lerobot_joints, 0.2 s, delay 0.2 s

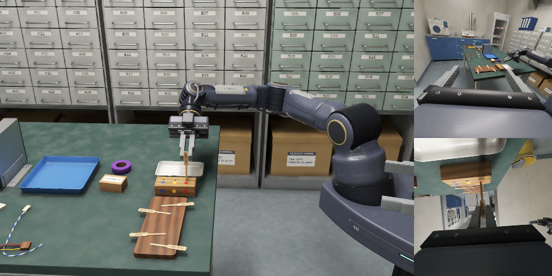R joints 101 75 104 87 143 -71 111, 428 -461 109, 60 68 -43, -75 66 0, 11. L joints 4 -1 -5 134 88 59 42, 387 80 270, 48 -87 -7, -88 -48 1, 110. Torso joints 429. Camera 995 359 653, -55 -71 -44, -79 62 -1
{"right_j1.pos": 101.0, "right_j2.pos": 75.1, "right_j3.pos": 104.0, "right_j4.pos": 86.6, "right_j5.pos": 143.4, "right_j6.pos": -71.2, "right_j7.pos": 111.3, "right_grip.pos": 10, "left_j1.pos": 3.9, "left_j2.pos": -1.0, "left_j3.pos": -4.7, "left_j4.pos": 134.0, "left_j5.pos": 88.2, "left_j6.pos": 59.4, "left_j7.pos": 42.1, "left_grip.pos": 100, "t1.pos": 429.0}

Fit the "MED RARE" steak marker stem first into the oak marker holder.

{"right_j1.pos": 101.2, "right_j2.pos": 75.7, "right_j3.pos": 103.6, "right_j4.pos": 87.0, "right_j5.pos": 143.1, "right_j6.pos": -70.9, "right_j7.pos": 111.0, "right_grip.pos": 0, "left_j1.pos": 3.9, "left_j2.pos": -1.0, "left_j3.pos": -4.7, "left_j4.pos": 134.0, "left_j5.pos": 88.2, "left_j6.pos": 59.4, "left_j7.pos": 42.1, "left_grip.pos": 100, "t1.pos": 429.0}
